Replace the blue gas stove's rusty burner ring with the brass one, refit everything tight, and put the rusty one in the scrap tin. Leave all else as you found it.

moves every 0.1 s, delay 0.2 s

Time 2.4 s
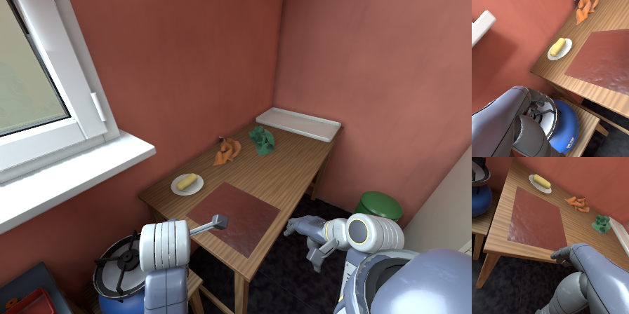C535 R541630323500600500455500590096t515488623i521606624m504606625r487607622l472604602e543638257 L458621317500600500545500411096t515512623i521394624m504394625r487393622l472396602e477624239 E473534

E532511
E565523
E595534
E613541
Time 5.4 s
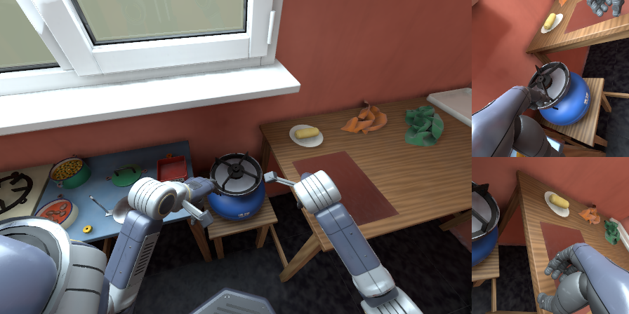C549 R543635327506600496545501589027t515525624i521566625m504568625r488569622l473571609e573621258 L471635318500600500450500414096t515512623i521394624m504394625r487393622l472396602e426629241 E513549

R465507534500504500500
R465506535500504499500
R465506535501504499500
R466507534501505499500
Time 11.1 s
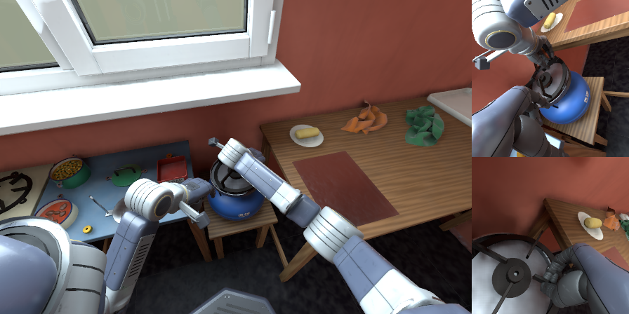C549 R507645363495600505559499580000t518540624i521554622m508555619r488560622l479544600e549606284 L471635317500600500450500414055t515502625i516406626m506456574r490460566l479461559e426629241 E513549

R534469487l498501501e527505493 L510504520500510500500t500486500i500513499m500500499r500500499l500500499
R539480485500500501500e527509488 L513506524500512500500t499505497i499492498m500500502r500500502l500500501e581507516
R538486486l497502502e524509485 L514506524500512500500t499510498i499489498r500500501l501500501e579497520
R538491485l498502502e523510483 L513505526501513500500t500515498i500483499e566490528
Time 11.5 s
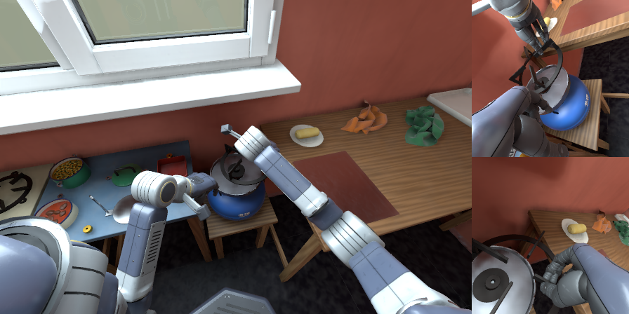C549 R519631359492599508559498580000t518540624i521554622m508555619r488560622l478545601e560608281 L474637325500600499439500421033t515487626i516421627m506456573r490460565l478461559e449632246 E513549

R543494484l499502502e524512478 L514506530501515500500i500489499
R547497482e524514474 L515507533501516500500i500496500
R549498482e523514471 L516506535501517500500
R549499481e520513470 L516506535501517501500
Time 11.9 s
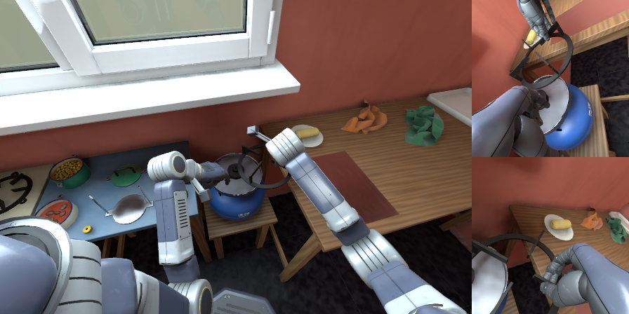C549 R538629352491599508559499580000t518540624i521554622m508555619r488560622l477545602e571614271 L480640338501600499423500436056t515501624i515405625m506456574r490460566l479461560e472627260 E513549

R549499481e517512470 L515507534501516501500
R549499481e513510470 L515508533501516500500
R549499482e511509471 L515508533501517499500
R549499482e509507473 L516509533501517499500
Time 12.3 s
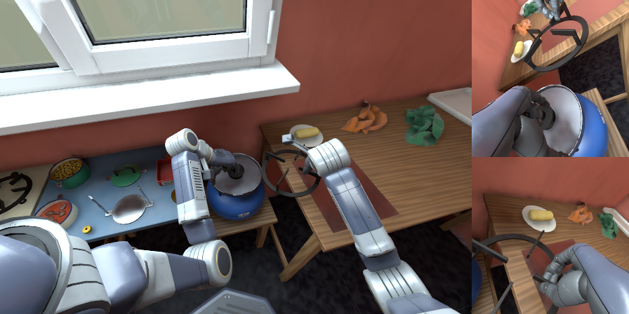C549 R560629344491599508559498580000t518540624i521554622m508555619r488560622l477545602e578619258 L487644354499600499409499458057t515502624i515404626m506456574r490460566l479461560e479619278 E513549

R549499482e507506475 L515509533501516500500
R547498482e506505478 L513512528501513500500
R543498483e505503482 L508521516501508500500
R537498485e505501486 L503528506
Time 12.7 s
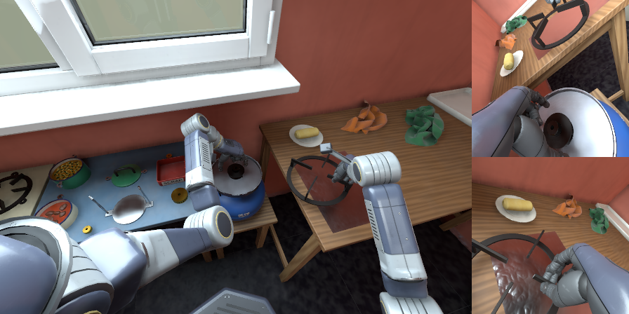C549 R582629336491599508559498580000t518540624i521554622m508555619r488560622l477545602e581622246 L494648368500600500402500481057t515502624i515404626m506456574r490460566l479461560e478610293 E513549

R529498488 L500527500
R519499492 L499519499500500499500
R509499496 L500509499
hold
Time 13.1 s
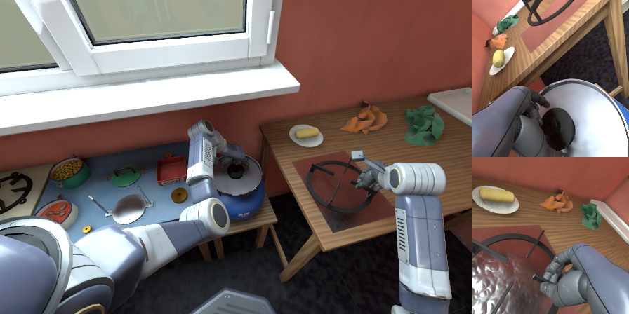C549 R595629331491599508559498580000t518540624i521554622m508555619r488560622l477545602e582623241 L495659370500600500401500484057t515502624i515404626m506456574r490460566l479461560e476610295 E513549

hold
hold
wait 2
R497497500 L498499499
hold
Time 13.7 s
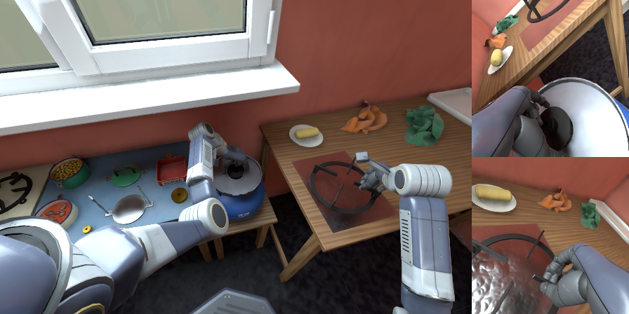C549 R596629331491599508559498580000t518540624i521554622m508555619r488560622l477545602e582623241 L495660370500600500401500484057t515502624i515404626m506456574r490460566l479461560e476610294 E513549

hold
Lt500499500
L499499501t500494500i500504500
L499499502
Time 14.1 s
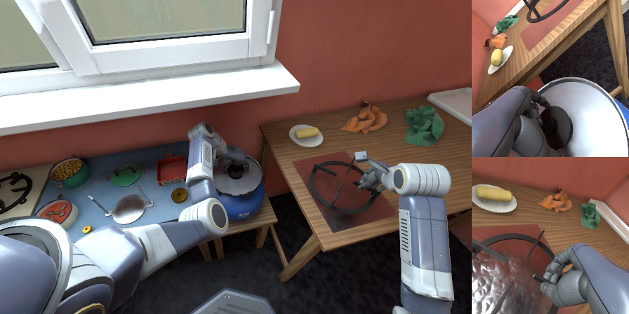C549 R596629331492599508559498580000t518540624i521554622m508555619r488560622l477545602e582623241 L495660370500600500401500484056t515502624i515404626m506456574r490460566l479461560e475611294 E513549

L499499502t500495500i500504500
Lt500495500i500504500
Lt500495500i500504500
Lt500495500i500504500
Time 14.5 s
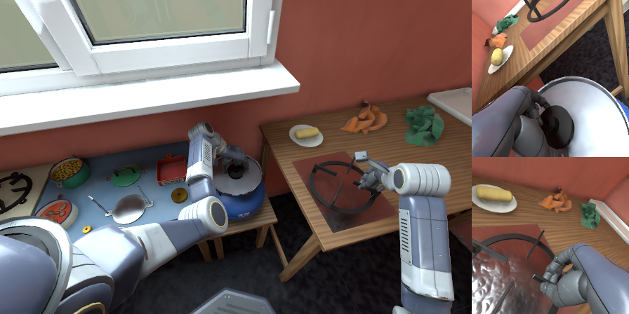C549 R596629331491599508559498580000t518540624i521554622m508555619r488560622l477545602e582623241 L495660371500600500401500484048t515496624i515409626m506456574r490460566l479461560e475610295 E513549

Lt500499500i500501500
L499499499t501487500i501512500m500500498r500500499l500500499
Lt501475498i501524499m500500497r500500497l500500497
L499499499500498500500t502467495i502532496m500500497l501500497
L499498499500486500500m500500497r500500497
L499498499501474500500t503467494i503532495m500500497r500500497l501499497
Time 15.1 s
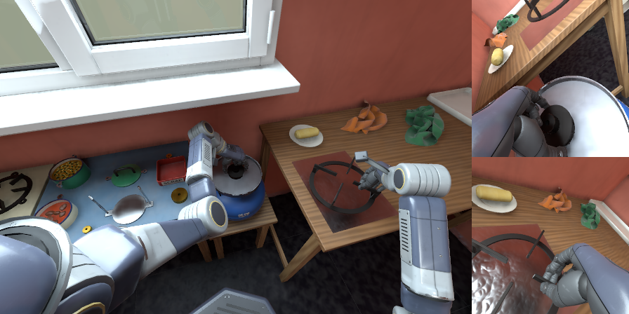C549 R596629331491599508559498580000t518540624i521554622m508555619r488560622l477545602e582623241 L494660371500600499402500480041t515491624i515413626m506456571r490460563l479461557e475610295 E513549

L500498499501465500500t502468494m500500497
L500498499500460500500m500500497r500500497e514513467
R499498499 L500498499500459500500m500500497r500499497l500500498
L500498499500458500500
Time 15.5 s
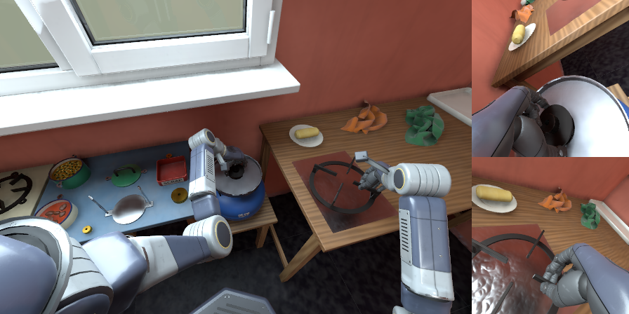C549 R596629331492599508559498580000t518540624i521554622m508555619r488560622l477545602e582623241 L494660371500600500422500438041t515491624i516414626m506456568r490460560l479460554e480616282 E513549

L500498500500458500500t503467494m500500497r500499497l500500498
L500498500501458500500e516497479
L500498500501458500500
L500498500500459500500m500499498r500499499l500499499
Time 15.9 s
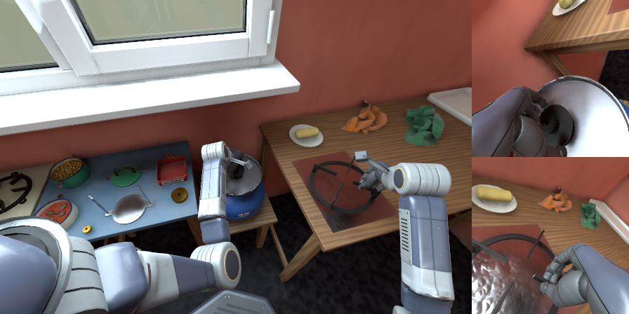C549 R596629331492599508559498580000t518540624i521554622m508555619r488560622l477545602e582623241 L494660371500600500482500402041t515491624i516414626m506456564r490459557l479460552e485618270 E513549

L500498500500463501500
L500497501501470501500
L500497501501483501500r499499499l500499499
hold
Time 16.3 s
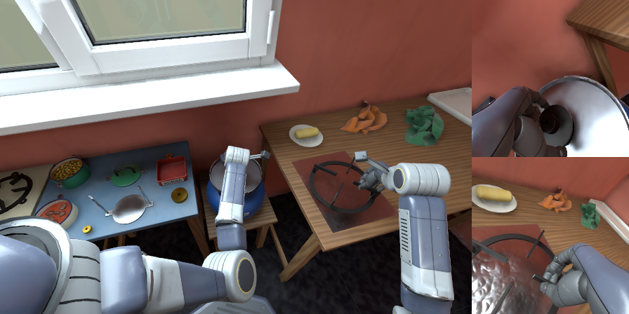C549 R595629331491599508559498580000t518540624i521554622m508555619r488560622l477545602e582623241 L494660371500600500529500404042t515492624i516415626m506455563r490458556l478459551e492614268 E513549

L499497501500499500500
hold
Lt503474497i501523498
Lt501491500i500508500
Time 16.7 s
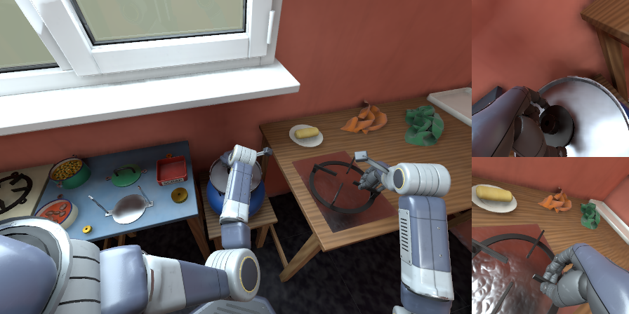C549 R595629331491599508559498580000t518540624i521554622m508555619r488560622l477545602e582623241 L494660371500600500534500406042t514492624i516415626m506455563r490458556l478458551e492614268 E513549

Lt500501500i500499500
L500496500t500502500i500498500
L500495500t500502500i500497500
L499491499t500502500i500496500
L499489498t501508500i500491500m500501505r500500503l501502504
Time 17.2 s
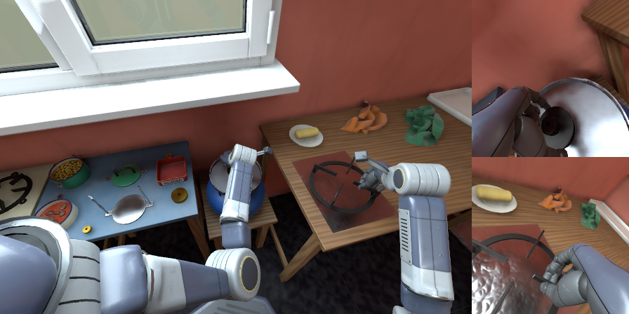C549 R595629331491599508559498580000t518540624i521554622m508555619r488560622l477545602e582623241 L495659371500600500534500406048t514496624i515412626m506455563r490458556l478458551e493613268 E513549

L501491494i500493500m500501506r500501503l500501503
L502496490t501504500m500500507r500502507l501502506
L502502488m500500506r500500504l500501503e501502491
L501506487500501500500m500500505r500501503l501502503
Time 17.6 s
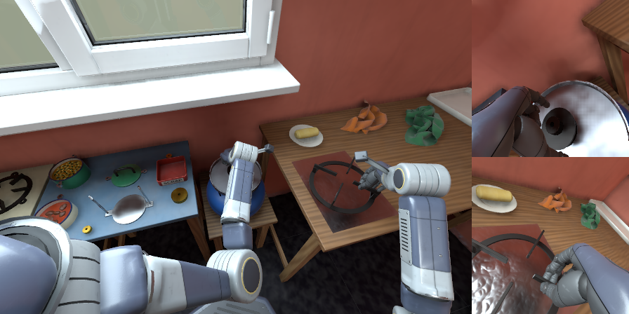C549 R595629331491599508559498580000t518540624i521554622m508555619r488560622l477545602e582623241 L495655369500600500534500406058t515504624i515404626m506456568r490459559l478460554e493613266 E513549

L492507485500503500500t500499500m500501504r500500502l501501503
L483505482500506500500r500500502
L484504478499508500500i499504500m500500501r500500502
L491503475498508500500r500500502
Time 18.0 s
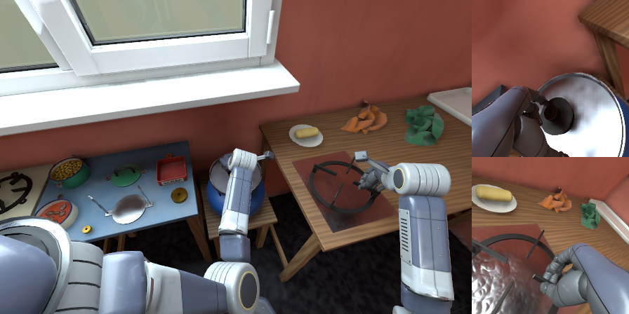C549 R595629331491599508559498580000t518540624i521554622m508555619r488560622l477545602e582623241 L491657362500600501527501404059t515502624i515399624m506457574r490459564l479462559e490617260 E513549

L502502475498508500500i501509502l500499501
L511502478499508500500i503511503
L520502485499509499500i505511503e497502490
L527502492498510498500i506510503
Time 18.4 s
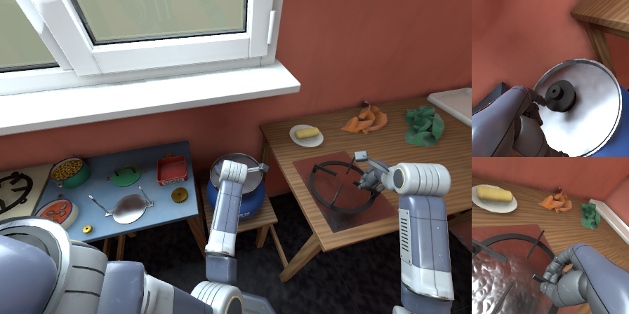C549 R596629331492599508559498580000t518540624i521554622m508555619r488560622l477545602e583623242 L491658354498600502520502402059t515502624i511400624m506456574r490459565l479461560e483623252 E513549

L529504503498511498500i506503501
L519505513498510500500i504495500
L509502519498509500500i502490499
L499502522499508500500i501486499
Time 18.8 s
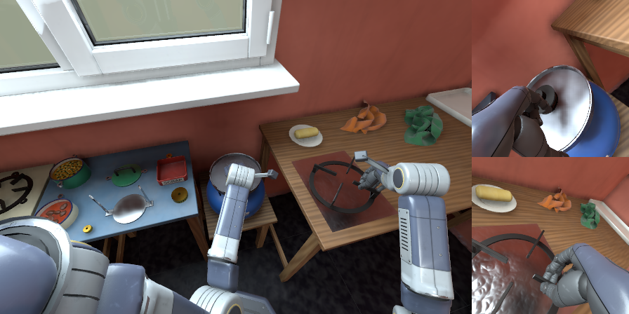C549 R595629332491599508559498580000t518540624i521554622m508555619r488560622l477545602e582623242 L501657355500600501506501400049t515502624i517418627m506456574r490459566l479461560e485621253 E513549

L488502523500507500500i501484498
L479501522500507500500i498485498
L470500516499506500500i495490498
L468500507500506500500i493500500
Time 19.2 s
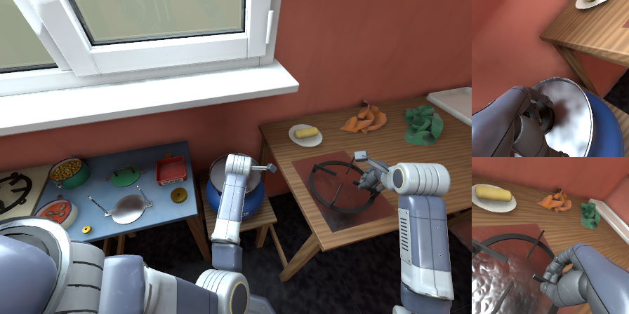C549 R595629331491599508559498580000t518540624i521554622m508555619r488560622l477545602e582623241 L497658364500600500491500400061t515502624i522396624m506456574r490459566l479461560e486619261 E513549

L470500497500507500500i494506501
L474499489500507500500i496510502e489507497
L481500482499507500500i496513503
L489501477499508500500i498513503
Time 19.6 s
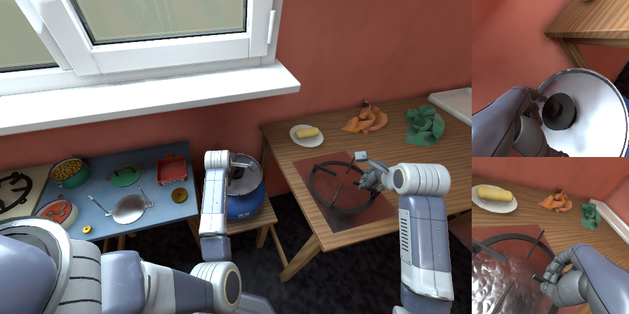C549 R595629331492599508559498580000t518540624i521554622m508555619r488560622l477545602e582623241 L487658364500600501483501402062t515502624i514394623m506456574r490459566l479461560e482622262 E513549

L497502476499508500500i500513503
L507502477499509500500i503513503
L518502482498510500500i504512502
L525504489498510500500i504505501
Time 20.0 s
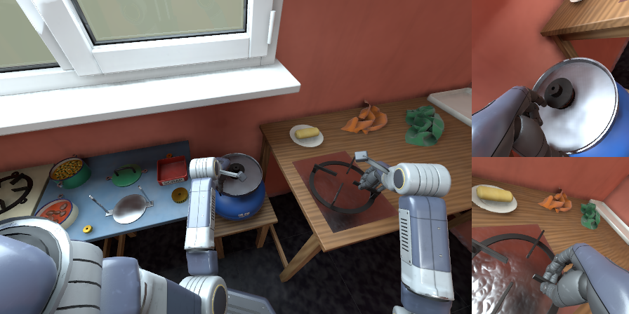C549 R596629331492599508559498580000t518540624i521554622m508555619r488560622l477545602e583623242 L484657355499600502473502404055t515502624i511407625m506456574r490459566l479461560e475627256 E513549

L523503500498509500500i504497500
L519502509499509500500i503492500
L513502518499508499500i502485499
L505502524499507500500i500480499
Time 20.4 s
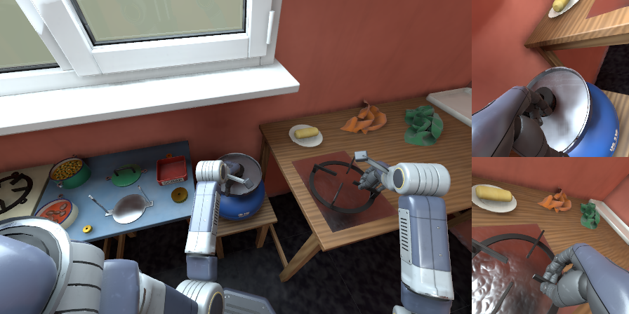C549 R595629332491599509559498580000t518540624i521554622m508555619r488560622l477545602e582623242 L494657354500600501460500408048t515502624i517422626m506456574r490459566l479461560e476626257 E513549

L493502528500507501500i497477497
L483501528500506501500i495483497e509488529
L475500520500506500500i493495498e504491525
L472499512500506500500i495503500
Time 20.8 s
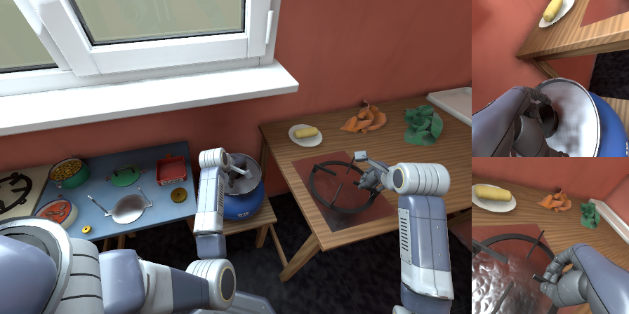C549 R595629332491599508559498580000t518540624i521554622m508555619r488560622l477545602e582623241 L494658364500600500449500414062t515502624i519394623m506456574r490459566l479461560e481621268 E513549

L472499503500507500500i496508502
L474499495500507500500i498511503
L478500487500508500500i500513504
L483501481500508500500i502514504
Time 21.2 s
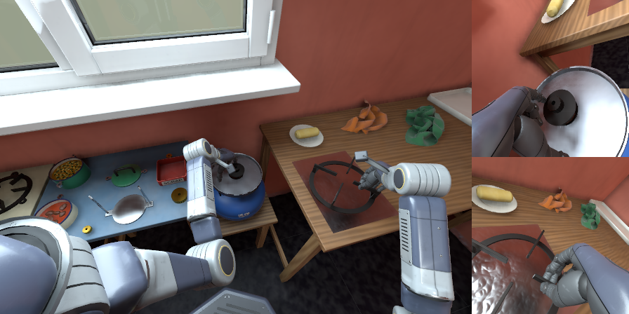C549 R595629331491599508559498580000t518540624i521554622m508555619r488560622l477545602e582623241 L483657367500600500440500420062t515502624i512393622m506456574r490459566l479461560e479621274 E513549

L493502477499508500500i504514504
L505502475498510500500i505514503
L516503479498511500500i505509501
L520503487499510501500i505499500
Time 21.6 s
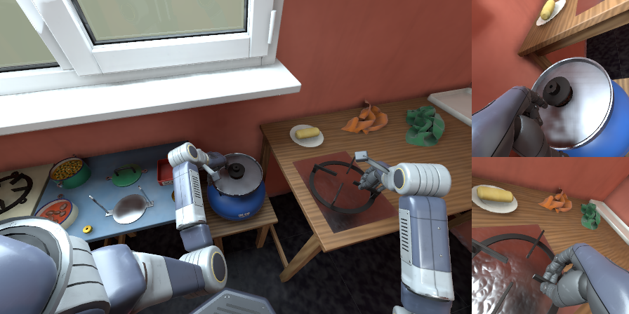C549 R596628331492599508559498580000t518540624i521554622m508555619r488560622l477545602e583623241 L480657359500600501432501426053t515502624i512412626m506456574r490459566l479461560e475624269 E513549

L522502497499509501500i503494500
L521502506499508500500i502490500e511491512
L517503516499508500500i500484499
L511502524499507500500i498479498
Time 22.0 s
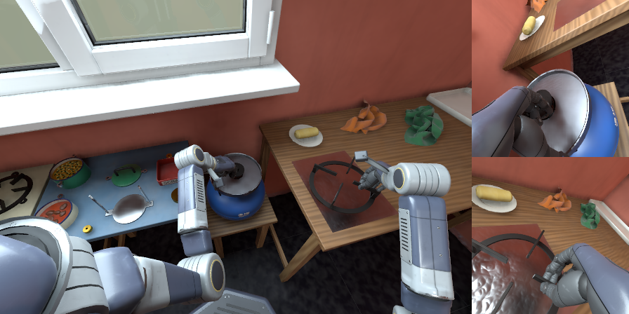C549 R596629332491599509559498580000t518540624i521554622m508555619r488560622l477545602e583623242 L488657357500600501423501436048t515502624i519421627m506456574r490459566l479461560e476624270 E513549

L500498530500506501500i495481497
L493495530501505501500i493492497
L500491522501503500500i493502500
L510488513i496505501
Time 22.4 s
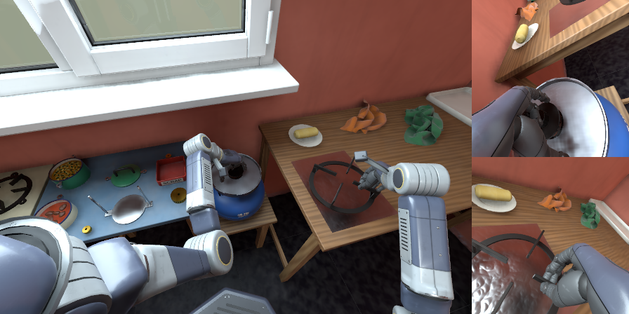C549 R595629331491599508559498580000t518540624i521554622m508555619r488560622l477545602e582623241 L491657367500600499416500446061t515502624i517395623m506456574r490459566l479461560e478617281 E513549

L510491506i499506502
L504496502i501506502
Li501505501
hold
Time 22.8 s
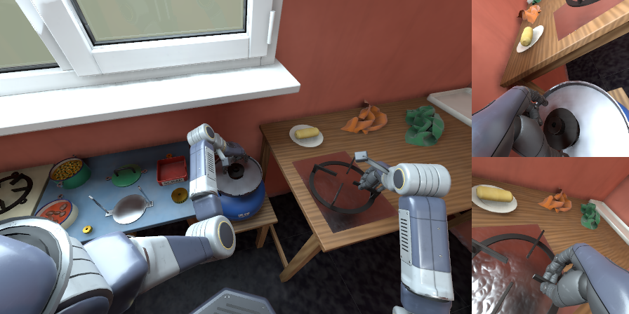C549 R595629331491599508559498580000t518540624i521554622m508555619r488560622l477545602e582623241 L494654371500600500416500447058t515502624i514402625m506456574r490459566l479461560e480614286 E513549

L499500499
hold
hold
L499500499
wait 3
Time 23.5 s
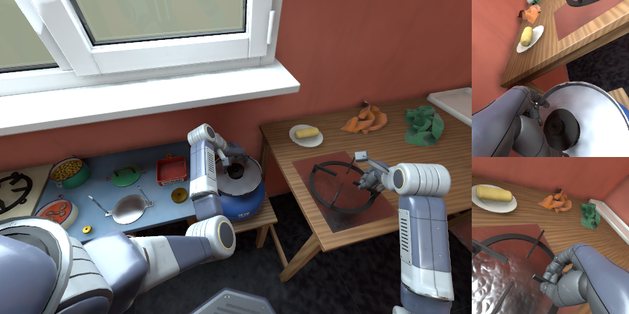C549 R595629331491599508559498580000t518540624i521554622m508555619r488560622l477545602e582623241 L494654371500600500416500446057t515502624i515404625m506456574r490459566l479461560e480614285 E513549

L500499499500517500500t500492500i500509500
L500499499500535500500t500488500i500512500
L499499500500545500500t500488500i500512500e485475542
L499500499500549500500t500489500i500512500
L499498499500546499500t500489500i500512500
